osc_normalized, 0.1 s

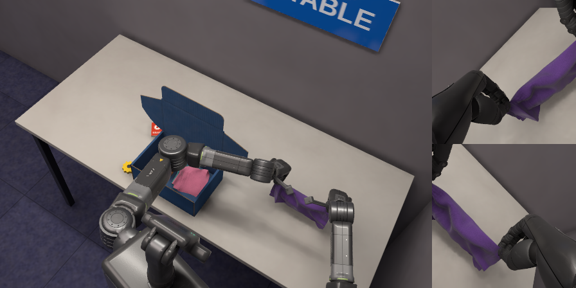R 653 -122 957, 5 2 -100, 90 43 5, 0, tips 13 44 122, 18 55 125, 3 53 124, -13 50 122, -28 52 109. L 605 71 957, 6 0 -100, -100 -4 -6, 0, tips 17 -47 121, 16 -59 126, 5 -50 123, -13 -48 122, -28 -50 110. Base. Camera -168 -320 2297, 43 40 -81, 72 -69 4

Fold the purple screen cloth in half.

[0.000, 0.000, 0.000, 0.000, 0.000, 0.000, 1.00, 0.000, 0.000, 0.000, 0.000, 0.000, 0.000, 0.000, 0.000, 0.000, 0.000, 0.000, 0.000, 0.000, 0.000, 0.000, 0.000, 0.000, 0.000, 0.000, 0.000, 0.000, 1.00, 0.000, 0.000, 0.000, 0.000, 0.000, 0.000, 0.000, 0.000, 0.000, 0.000, 0.000, 0.000, 0.000, 0.000, 0.000, 0.000, 0.000, 0.000]
